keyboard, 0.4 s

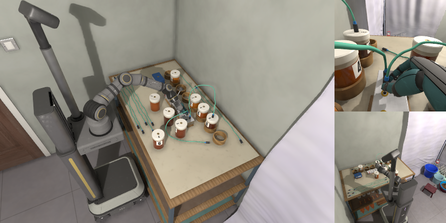R 144 1108 1037, 65 76 8, 10 2 -99, 0, tips 15 38 104, 13 58 105, 6 38 53. Base. Camera 1187, 0 73 68, 100 0 0

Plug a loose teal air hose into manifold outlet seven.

> a2 r13 s5 thumb -2 -14 7 index -1 13 6
